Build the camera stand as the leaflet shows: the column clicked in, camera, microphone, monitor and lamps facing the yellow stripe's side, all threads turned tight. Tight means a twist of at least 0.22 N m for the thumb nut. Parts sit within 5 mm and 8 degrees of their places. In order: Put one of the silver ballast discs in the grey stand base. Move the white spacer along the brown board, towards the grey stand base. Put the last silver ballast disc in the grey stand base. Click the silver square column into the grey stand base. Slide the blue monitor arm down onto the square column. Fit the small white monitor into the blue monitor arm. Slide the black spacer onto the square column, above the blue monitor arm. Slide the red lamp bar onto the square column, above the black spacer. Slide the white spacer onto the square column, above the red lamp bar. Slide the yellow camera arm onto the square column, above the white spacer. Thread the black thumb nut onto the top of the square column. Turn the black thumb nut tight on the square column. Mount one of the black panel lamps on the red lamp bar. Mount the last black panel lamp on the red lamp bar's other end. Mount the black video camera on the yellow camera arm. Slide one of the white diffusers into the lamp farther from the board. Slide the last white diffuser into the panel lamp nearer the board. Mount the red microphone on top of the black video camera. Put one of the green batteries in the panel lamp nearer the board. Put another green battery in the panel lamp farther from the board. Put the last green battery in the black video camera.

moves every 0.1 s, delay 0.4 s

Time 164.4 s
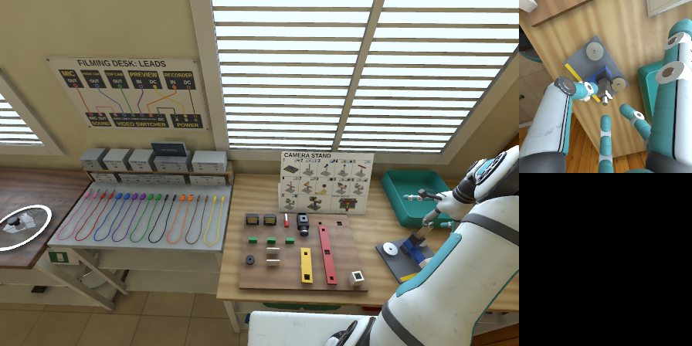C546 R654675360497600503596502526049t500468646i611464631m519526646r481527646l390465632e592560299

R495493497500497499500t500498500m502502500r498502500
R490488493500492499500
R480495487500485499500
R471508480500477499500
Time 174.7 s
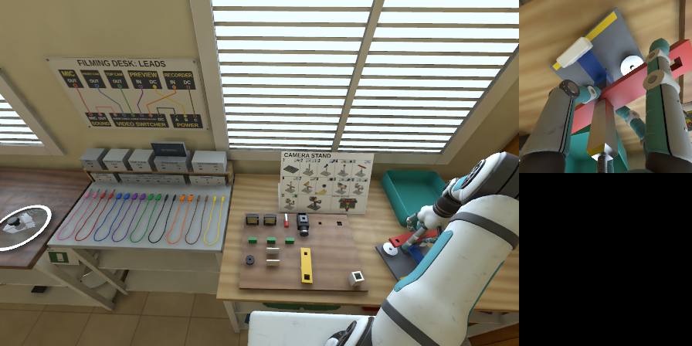C546 R653699360501600500474500597033t500475645i595469643m513520645r486520645l411471645e597570306

Rt500501500i501500500m499500500r500500501
Rt500499500m500501500r499500500
Rm501500500r499500500
R499499499t500500499m501500500r499500499
R499497499t500500499i502499499m502501500r498501500l498500499
R499490498t500496500i504498497m504504500r496504500l496499498
R499482499t500496500m505504500r496504500
R499472499i505498497m503503500l495498497
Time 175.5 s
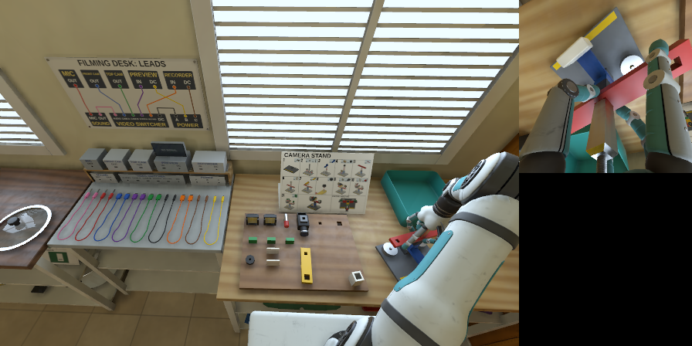C546 R653699361501600500474500597037t500472646i594470644m514522645r486522645l411471645e597570306

R499465499i510497493m502502501r498502501l488496493
R499460499t500499501i511497492l486495491
R499460499m501501501r499501501l486496490
R499466499i505498495l491497492
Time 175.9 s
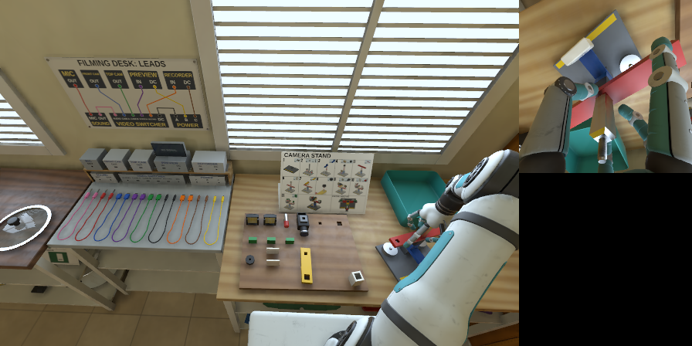C546 R653694360501600500474500597046t500468646i597469642m518525645r482525645l408470644e596568305

R500475499t500499500i504498496l493498494
R500486499
Ri506498495
Rl499500499
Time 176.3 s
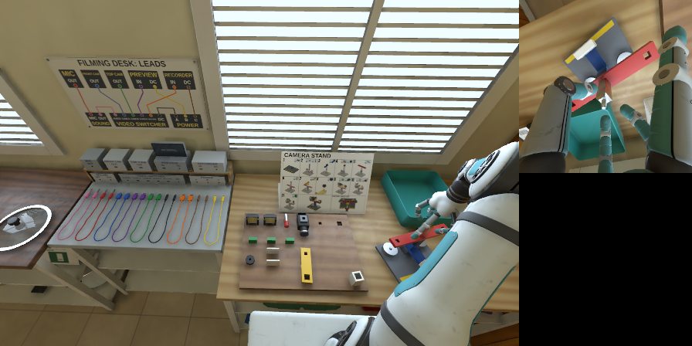C546 R653677360501600500475500597050t500467647i608465634m519527646r481527646l393465634e591561300

R499499499i504499496
R498498499i502499498
R494494497500501500500
R488492493i501500499
